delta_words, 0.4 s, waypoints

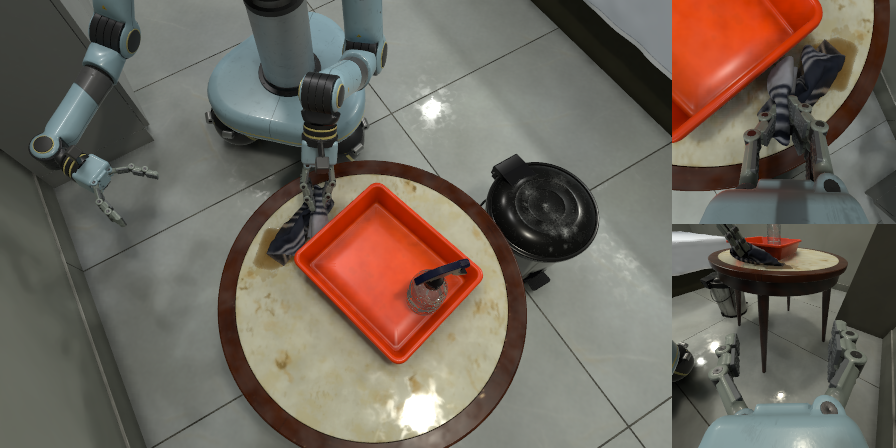R -473 896 440, 88 19 -43, -43 -8 -90, 104. L -78 858 404, -9 82 -56, -99 -12 0, 5. Camera 1397, -4 92 38, 100 5 0

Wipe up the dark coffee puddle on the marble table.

R right 0 tipaway 0 L right 42 away 20 tipaway 2 cw 1 tipright 6 open 2
